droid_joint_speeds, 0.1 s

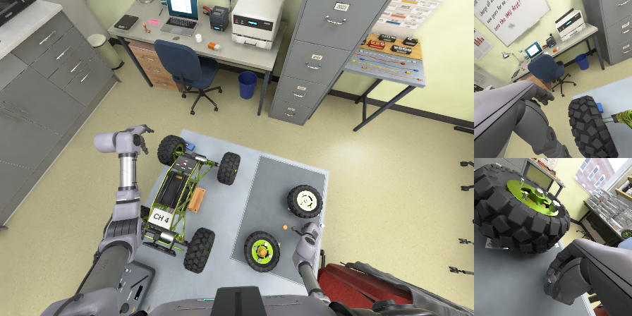R joints -30 8 64 -61 -31 118, 155 -396 765, 0 0 -100, 50 -87 0, 10, tips 15 33 124, 21 59 125, 5 59 125, -11 40 63, -27 38 57. L joints 21 22 82 23 -67 -3, 593 424 1073, 0 0 -100, -100 0 0, 96, tips 15 12 123, 26 -105 124, 5 -106 125, -16 -106 122, -40 -102 103. Torso joints 686. Base. Camera 216 -2 1773, 36 -1 -93, -4 -100 0

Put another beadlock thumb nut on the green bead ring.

[-0.39, 0.05, 0.92, 0.63, -0.20, -0.90, 1.00, 0.000, 0.000, 0.000, 0.000, 0.000, 0.000, 0.000, 0.000, 0.000, 0.000, 0.000, -0.013, 0.000, 0.000, 0.000, 0.00, 0.00, 0.00, 0.00, 0.00, 0.00, 0.00, 0.000, 0.000, 0.000, 0.000, 0.000, 0.000, 0.000, 0.000, 0.000, 0.000, 0.000, 0.000, 0.000, 0.000, 0.000, 0.000, 0.000, 0.000, 0.00]
